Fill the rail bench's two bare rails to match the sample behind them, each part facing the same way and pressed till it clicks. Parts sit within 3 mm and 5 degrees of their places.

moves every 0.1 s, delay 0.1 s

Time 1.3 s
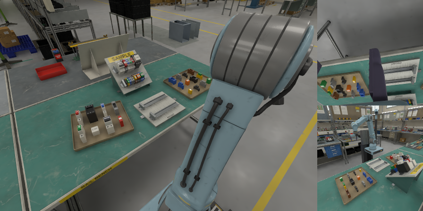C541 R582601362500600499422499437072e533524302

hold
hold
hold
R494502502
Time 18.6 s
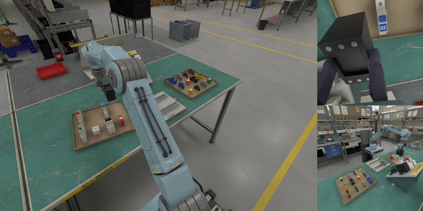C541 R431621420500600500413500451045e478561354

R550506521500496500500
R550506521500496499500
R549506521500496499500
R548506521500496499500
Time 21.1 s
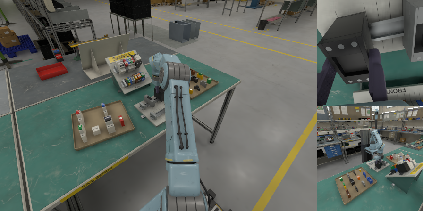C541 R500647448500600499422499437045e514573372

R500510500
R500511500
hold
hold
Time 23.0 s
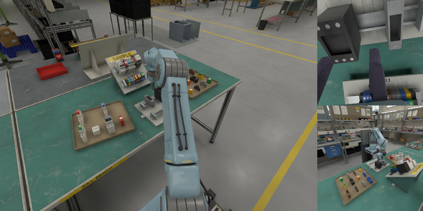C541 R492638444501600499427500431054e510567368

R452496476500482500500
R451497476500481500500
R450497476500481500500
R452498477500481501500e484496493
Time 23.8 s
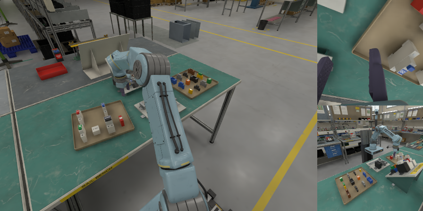C541 R449634424501600499476500403054e493560360

R452499476500481501500
R452499476500482500500
R452499477500482500500
R450499476500481500500
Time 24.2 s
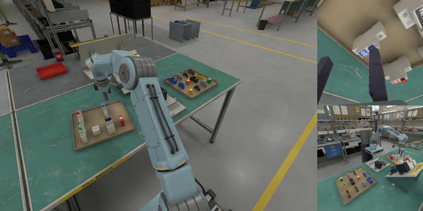C541 R429633414501600500504500400054e483562357

R452500476500481500500
R452503476500481501500
R454506478500483501500
R461511481500488500500
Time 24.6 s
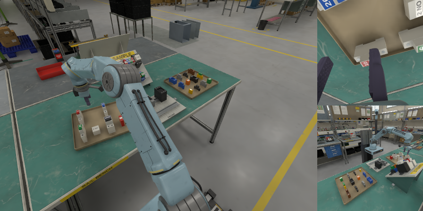C541 R407634403500600500532500405054e470567354

R471515486500494500500
R484515493
R495513497
R500508499
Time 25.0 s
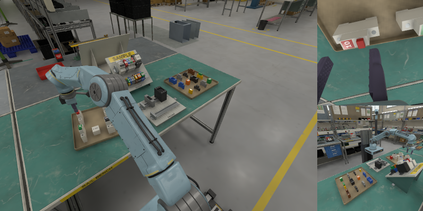C541 R394639397500600500543499410054e460574352

hold
hold
R501505501
R501510501
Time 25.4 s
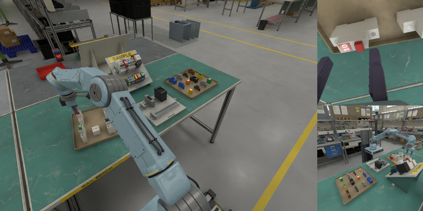C541 R394641397500600500543500410054e460574352

R501519500
R500524500e502509507
R500518501
R500508502500499500482
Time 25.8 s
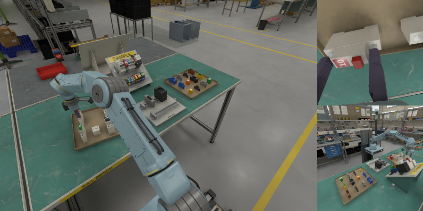C541 R394650397500600499543499410054e460577354

R499501501
R499501501
hold
hold
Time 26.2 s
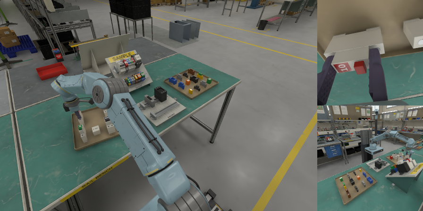C541 R394651398500600500544500410045e460579355

R500494500
R501486501
R505472502
R512463504
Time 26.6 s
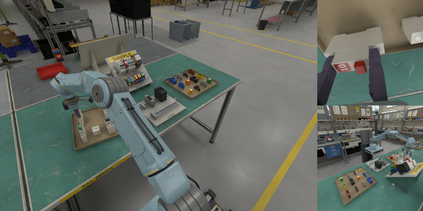C541 R394647398500600500544499410044e460578355

R523461508
R534466512500499500500
R541471514500498500500
R544476515500497500500
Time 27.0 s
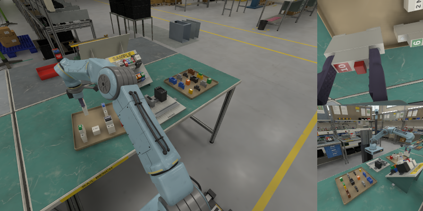C541 R406631402500600500545500411044e468568353

R546480516500497500500
R548483517500497500500
R547486517500497500500
R547487517500497500500
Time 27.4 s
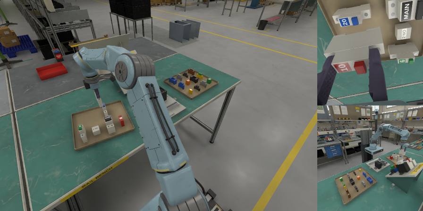C541 R426623409500600500549500413044e483558354

R548487517500496499500e532490502
R549487517500496499500e531492502
R549488518499496500500e528492501
R548490518499496500500e526494501
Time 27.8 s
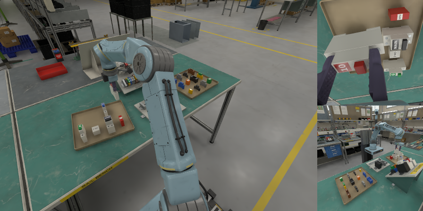C541 R447618416500600500554500416044e496553354

R548494518500497500500
R549498520500497500500
R547504520500497500500
R546512521500497499500
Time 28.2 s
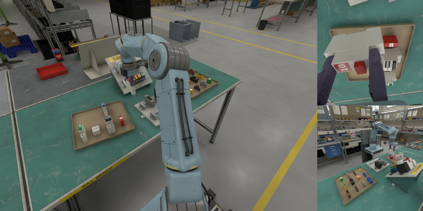C541 R468616424500600499558499419044e507551355

R543519521500497499500
R541526521500497500500
R537532520500498500500
R532534519
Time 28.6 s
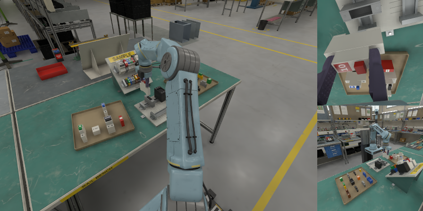C541 R487625433501600499562498421044e516556359

R526534517501499500500
R521532514
R515526510
R511522508
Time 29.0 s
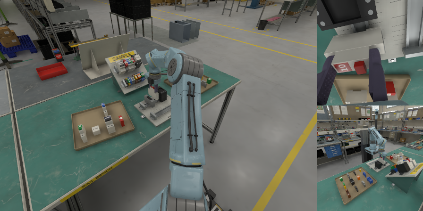C541 R497640439501600499562499422044e522564366

R508516506
R505510504
R502504502
hold
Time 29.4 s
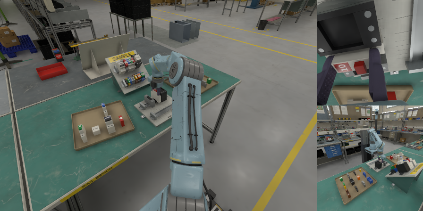C541 R500646442501600499562499422044e524568369

R500500500
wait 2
R502500501
R503502501
R503506501
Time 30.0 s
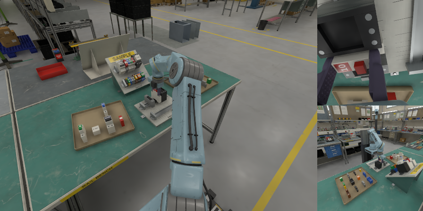C541 R501646442501600499562499422044e524569369

R501509500501500500500e504504503
R500511500e504505503
R500512500
R500513500
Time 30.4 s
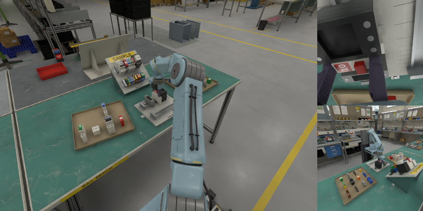C541 R501648443501600501562500422044e525570370

hold
hold
R500506500
R501502500498500499510
R501501500
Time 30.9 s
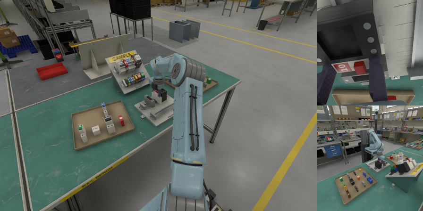C541 R502648443500600501562501422044e525570369

hold
hold
R500499500
R501499499
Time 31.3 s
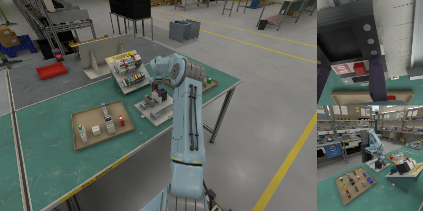C541 R502649442501600500562499422054e525570370

R502498498
R501493499
R500487499
R497478498
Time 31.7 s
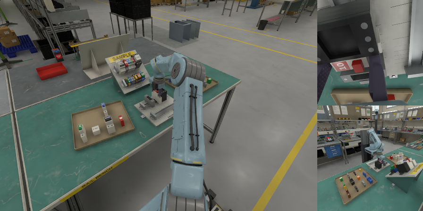C541 R502647442501600499562499422054e525569369

R493472495
R481476486
R470484477500501500500
R463490472500502500500
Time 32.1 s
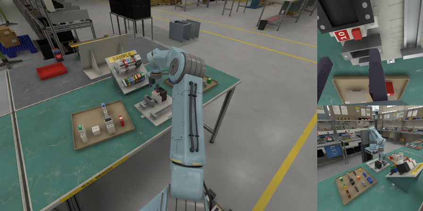C541 R496636437501600500562499422054e523563365

R460493469500503500500
R458496468500503500500
R457498468500503500500
R458499468499503500500e484489489
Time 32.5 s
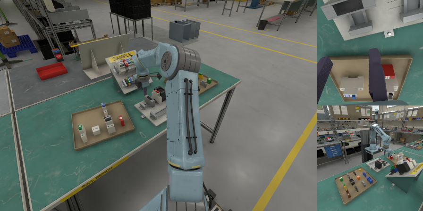C541 R479634424501600500559499419054e516554358

R458499468499503500500
R459499469500504500500
R459499469500504500500
R459499468500503500500
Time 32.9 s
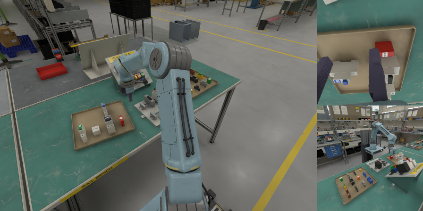C541 R461633411501600500554499416054e508550353

R458499468500503501500
R458499467500504501500
R459499468500504500500
R459499468500503500500
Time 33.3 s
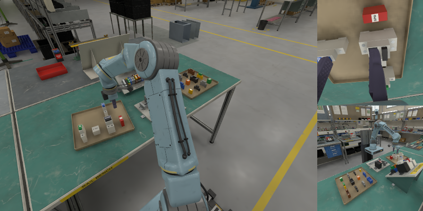C541 R443633397501600500550500413054e498547349

R459499469500503501500
R460500469500503501500
R459502468500502500500e477504494
R461505470500502500500
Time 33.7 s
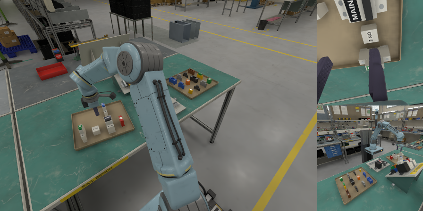C541 R425633383500600500546500411054e488546344

R462507471499502500500
R469511476
R476515482500501500500
R488515490
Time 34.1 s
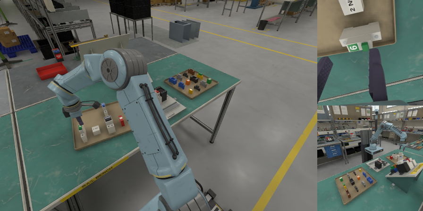C541 R410637372501600499544499410054e478550342

R496512496
R500507500
hold
hold
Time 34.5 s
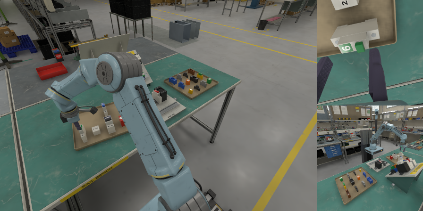C541 R408641370500600500543500410054e474552343

R501505500
R501512500
R500521501
R500525501
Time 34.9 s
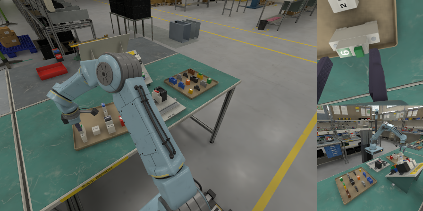C541 R408644370500600500544500410054e474553343

R500518500
R499507500500500501482
R499502501
hold
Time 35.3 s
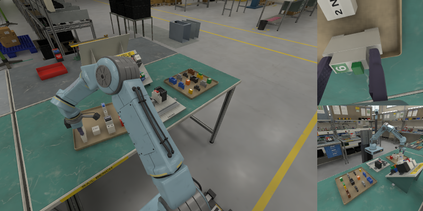C541 R408651370500600500543500410048e472556346

hold
R500493501
R500484501
R503470503
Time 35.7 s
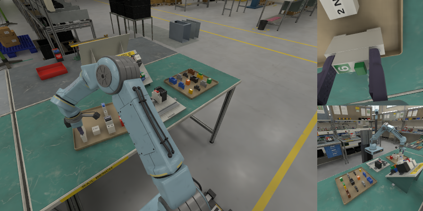C541 R408649371500600500543500410044e472556345

R509460506500499500500
R519458514
R528462522500498500500
R535473528500498500500
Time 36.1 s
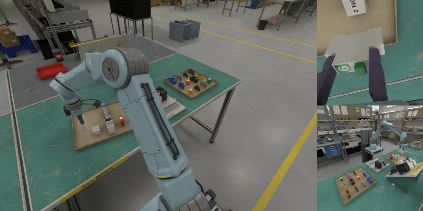C541 R414633375500600500544500410044e478549342

R540481531500497500500
R542489532500497500500
R543494534500497499500
R543497533500496499500e525501511
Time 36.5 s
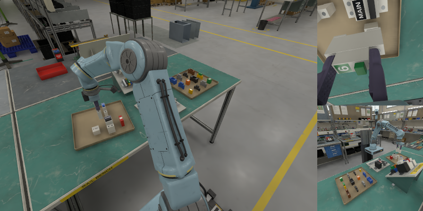C541 R431625389499600500548500412044e490544343

R543499534500496500500
R544500535500496500500
R543500534500496500500
R544500534500496500500
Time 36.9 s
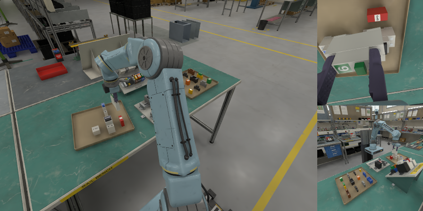C541 R450625403500600499554499416044e501545347

R543500534500497499500
R542501534501497499500
R543501534501496500500
R545503533500496500500
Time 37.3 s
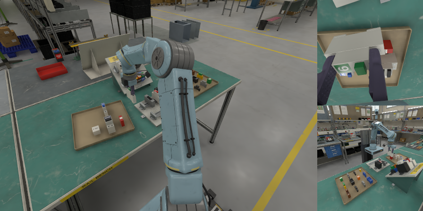C541 R469625418501600500558499419044e510549352

R543506533500497500500
R543512533501497500500
R540517530
R532524524500499500500
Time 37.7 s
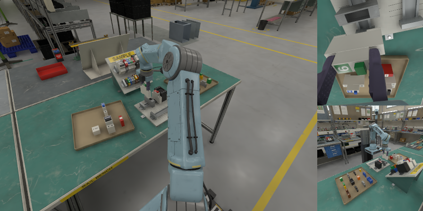C541 R488629432501600500562500422044e518555359

R524529518500499500500e514522516
R514530511
R507526505501500500500
R502519502
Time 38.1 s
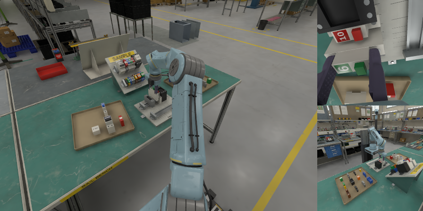C541 R497641439500600500563499422044e523564366

R501513501
hold
R500501500
hold
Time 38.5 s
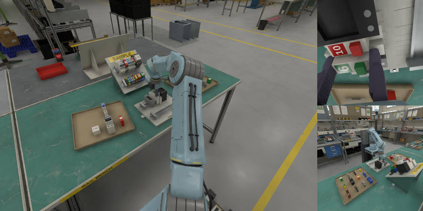C541 R497646439501600500563500422044e524567367

R500500500
hold
R501501500
R502502501
R501506501
R500509501
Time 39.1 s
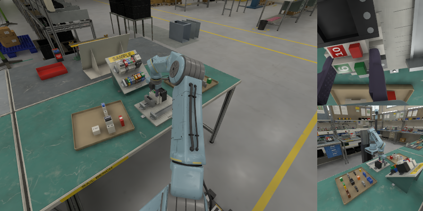C541 R498647439501600500563500422044e524567368

R500511500
R500512500500500500490
R500513501
hold
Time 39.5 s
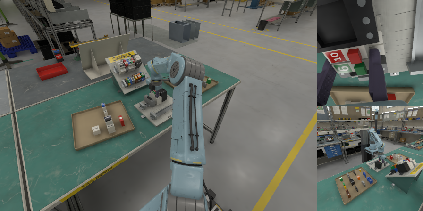C541 R498648440500600501563501422044e524568369

R499512500
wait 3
R500507500
R500502501500500499510
R500501501
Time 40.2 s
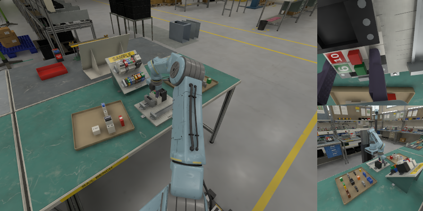C541 R498648440500600501563501422044e524568369

hold
hold
R500500501500500500500
R500500500
R501499499
